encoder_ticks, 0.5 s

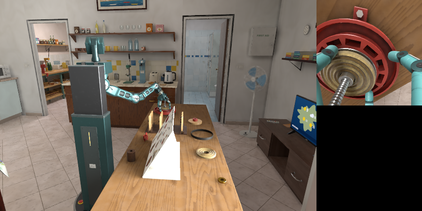R joints 38 57 56 -24 -77 -140, 556 -418 58, 8 -3 -100, -20 98 -4, 114, tips 0 -74 152, 43 25 153, -63 36 151. Torso joints 581. Base. Camera -1327 -640 635, 95 13 -28, 14 -99 0
2478,2693,2683,1777,1173,455,114,0,-74,152,43,25,153,-63,36,151,581,0,0,2048

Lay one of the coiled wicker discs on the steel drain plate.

2478,2695,2683,1778,1172,454,147,0,-86,152,70,41,152,-74,43,152,581,0,0,2048
